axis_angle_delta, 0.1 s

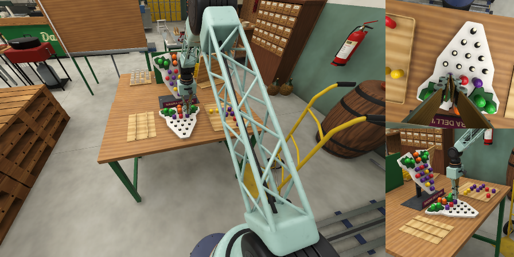R 944 21 899, 0 0 -100, 0 100 0, 3. Camera 60 191 1590, 69 -17 -70, -23 -97 0

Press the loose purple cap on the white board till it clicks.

position: -1.4 -2.1 1.0; gripper: 3.8
